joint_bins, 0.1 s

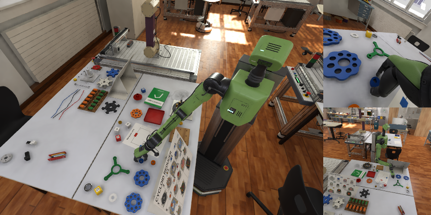R joints 6 23 90 -67 50, 516 -364 735, 7 7 -100, 72 -70 0, 22, tips 15 21 125, 15 73 126, 6 43 74, -10 40 66. Torso joints 686. Base. Camera 820 0 1789, -55 -39 -74, -60 80 3

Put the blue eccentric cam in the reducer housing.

128 128 128 128 128 47 128 133 128 128 123 128 128 128 128 128 128 128 128 128 128 128
